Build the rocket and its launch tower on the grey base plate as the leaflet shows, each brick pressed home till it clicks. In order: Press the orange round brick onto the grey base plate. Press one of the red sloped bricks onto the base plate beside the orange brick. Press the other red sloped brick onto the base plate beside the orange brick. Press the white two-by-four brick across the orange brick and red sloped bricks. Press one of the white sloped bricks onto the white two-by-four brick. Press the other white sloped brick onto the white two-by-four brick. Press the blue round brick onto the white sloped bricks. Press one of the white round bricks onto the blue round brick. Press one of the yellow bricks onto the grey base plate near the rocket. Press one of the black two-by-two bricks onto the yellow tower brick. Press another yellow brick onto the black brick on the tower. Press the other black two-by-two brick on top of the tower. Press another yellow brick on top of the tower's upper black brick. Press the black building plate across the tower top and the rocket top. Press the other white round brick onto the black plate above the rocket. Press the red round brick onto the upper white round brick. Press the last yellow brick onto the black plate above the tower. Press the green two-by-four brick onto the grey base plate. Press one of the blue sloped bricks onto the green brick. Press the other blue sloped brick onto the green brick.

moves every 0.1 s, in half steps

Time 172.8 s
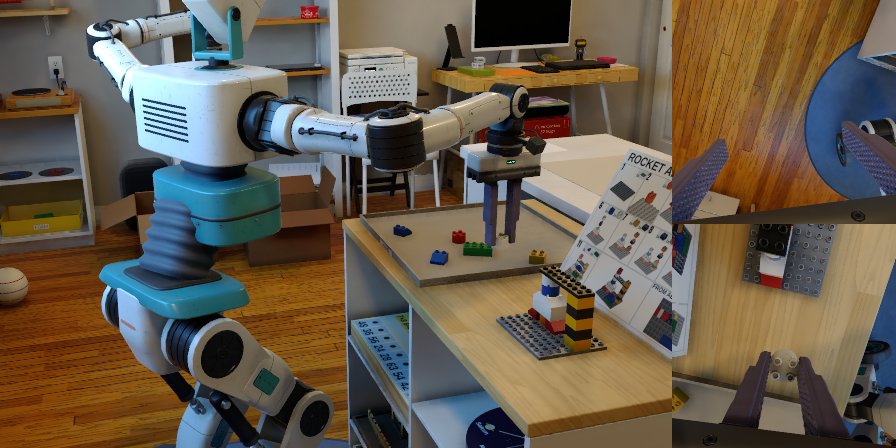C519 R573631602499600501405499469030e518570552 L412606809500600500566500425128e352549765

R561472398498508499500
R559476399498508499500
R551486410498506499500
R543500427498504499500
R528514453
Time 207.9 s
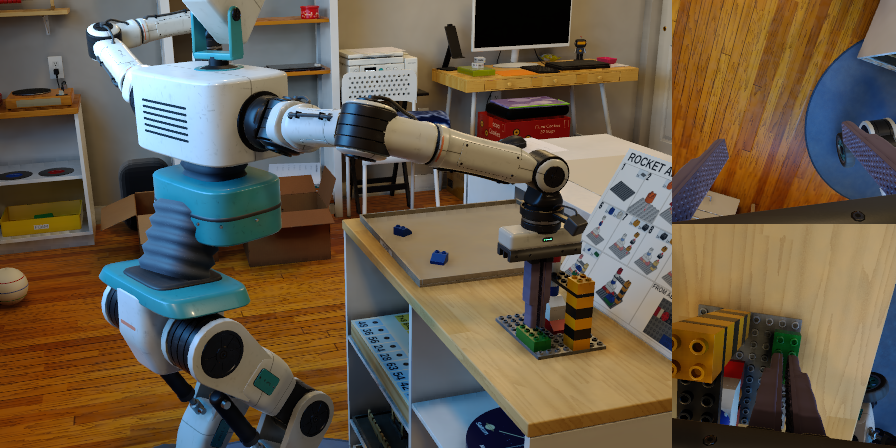C519 R577652558500600501403500475005e506564546 L412606809500600500566500425128e352548765

R500514500
R500524500
R500530500
R500530500e504512501
R500538500
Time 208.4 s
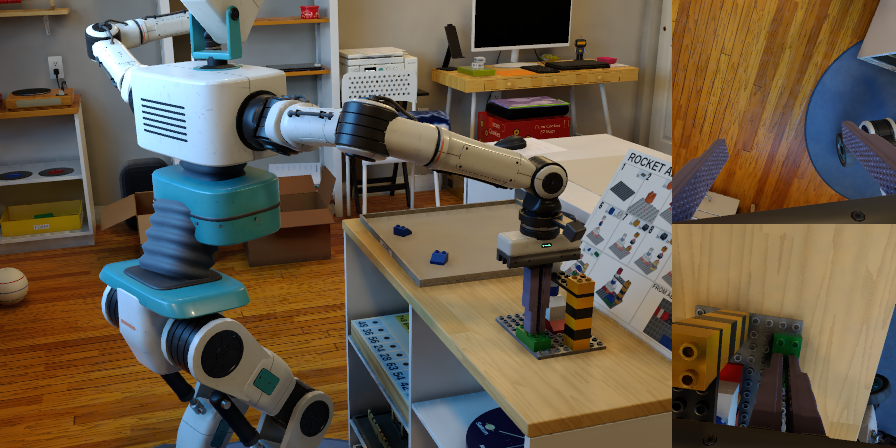C519 R577655558500600500403500475005e507565546 L411606810500600500566500425128e352548765

R500540500
R498536499
R498520499
R500500500
R500488500
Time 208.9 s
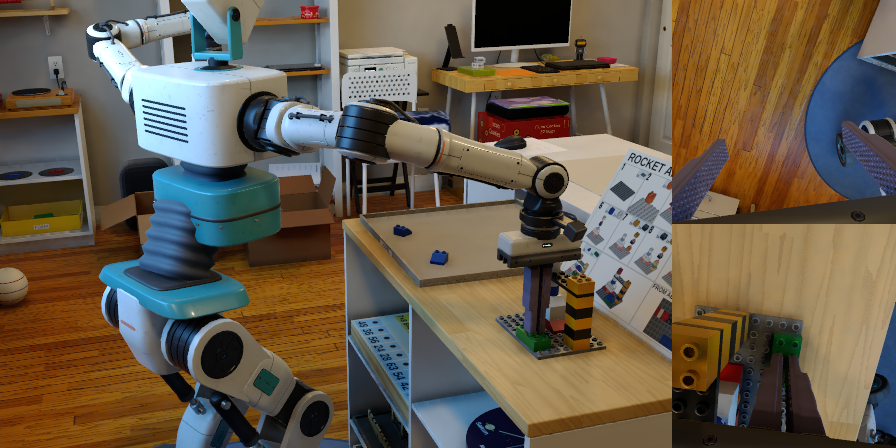C519 R577655558499600500403499475005e507565546 L412606809500600500566500425128e352549765

R500476500501500498540
R498474499501500498540
R500484500500500500540
R502492501500500500540
hold
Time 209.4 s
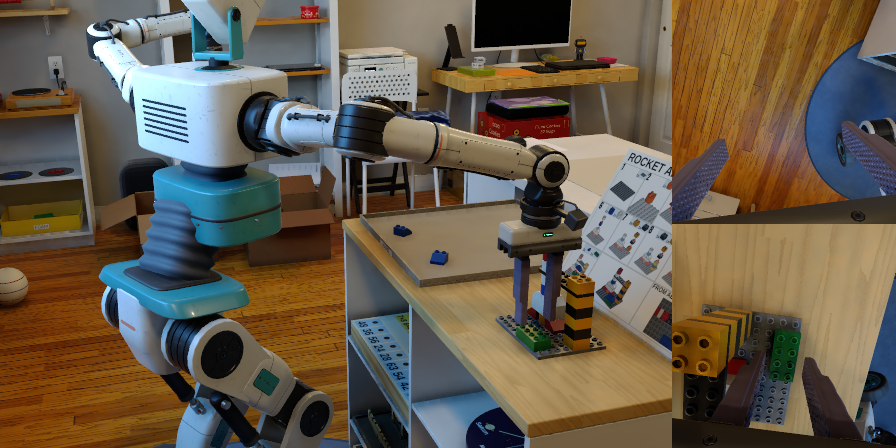C519 R577650558500600501403500475045e506564546 L412606809500600500566500425128e352549765

hold
hold
hold
hold
R490500513500502500500
R480498530500504500500
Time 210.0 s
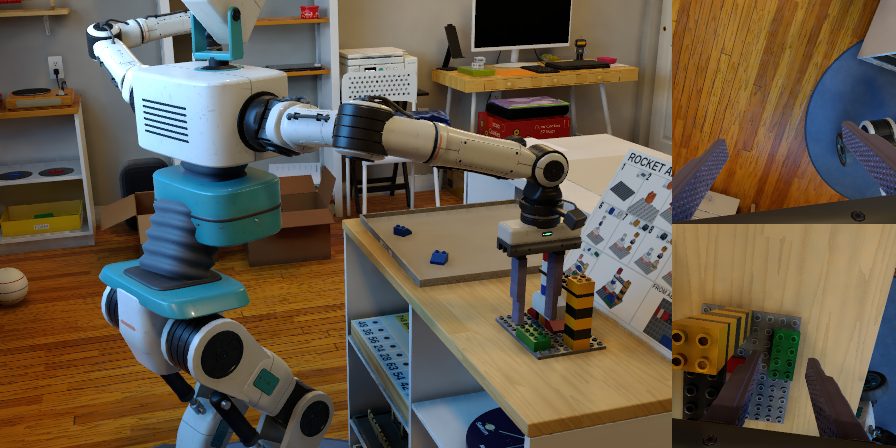C519 R577650559500600501403500475050e505564545 L412606809500600500566500425128e352549765

R467496550500508500500
R455494569500512500500e480494493
R445492591500516500500
R439490607500520500500
R438490614500524500500
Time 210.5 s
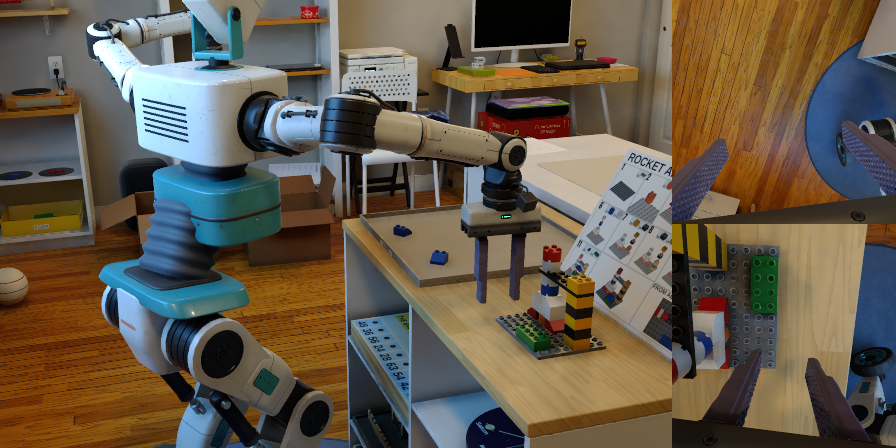C519 R564648580501600500401501487050e500561544 L412606809500600500566500425128e352548765

R440492618502526501500
R446492620500528503500e537518511
R451492624500528503500e555530520
R457492626502530501500e571540532
R460494625502530501500
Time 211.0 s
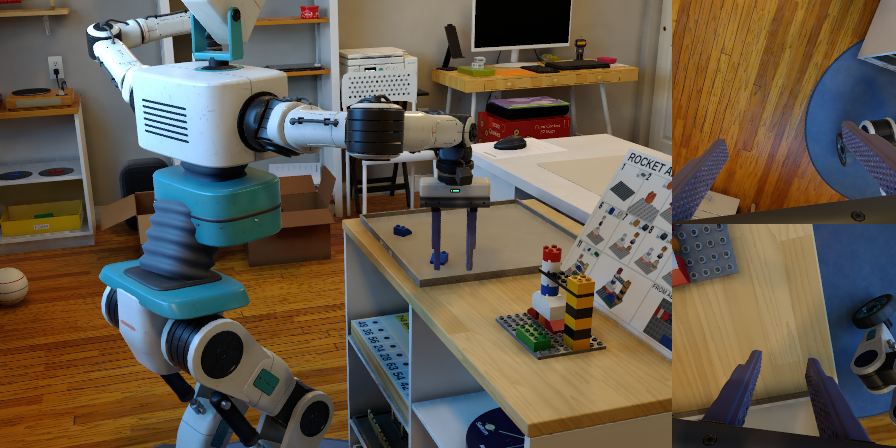C519 R549646612500600499401500513050e512566549 L412606809500600500566500425128e352549765

R466492627502530501500
R468494627502532501500
R474494629502532501500
R479494630500532500500
R480494631500530500500
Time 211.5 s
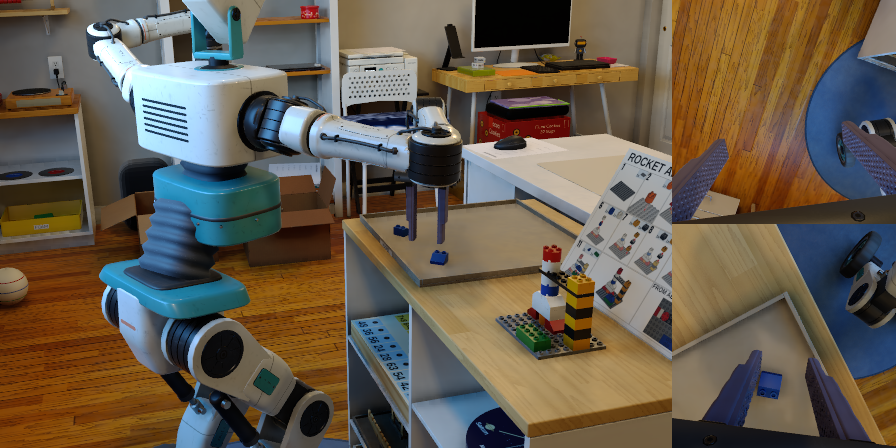C519 R541644647500600499409500541050e538583573 L412606809500600500566500425128e352548765

R485494632501528498500e561542635
R485496632503528500500e545526635
R485496632503526500500e530522639
R485496632500524500500e519510633
R486498627500522500500e508490627
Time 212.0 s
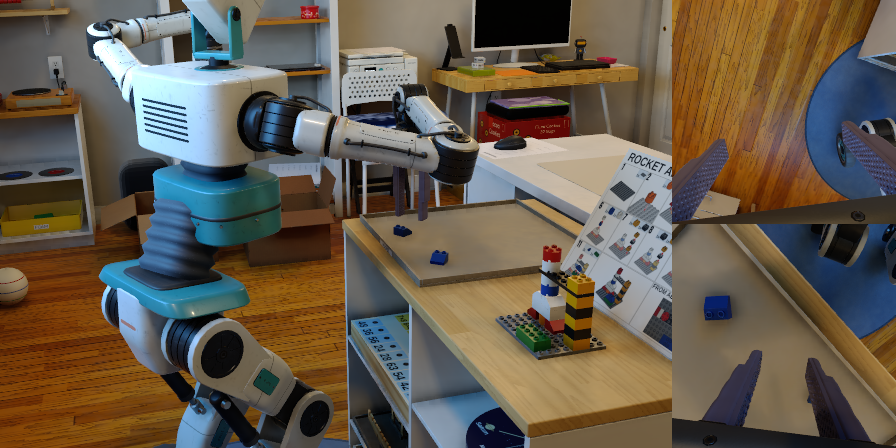C519 R537642683500600499422500563050e549591611 L412606809500600500566500425128e352548765

R488506611503518500500e497492609
R491516591503514500500e491504581
R495524559503510500500
R497526530503506500500
R499518512
